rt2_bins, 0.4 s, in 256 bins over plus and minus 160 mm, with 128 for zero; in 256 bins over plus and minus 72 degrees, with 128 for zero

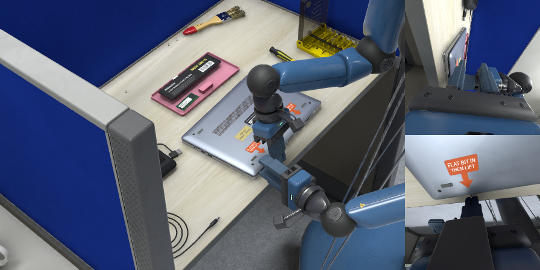R 323 6 30, -20 15 -97, -50 -86 -3, 3. L 350 82 74, 73 -68 -7, 5 -5 100, 31. Base. Camera 312 1100 1229, 12 -69 -72, -99 -13 -5

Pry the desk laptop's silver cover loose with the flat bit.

0 125 128 126 125 106 127 255 126 121 125 128 129 127 171 128 128 128
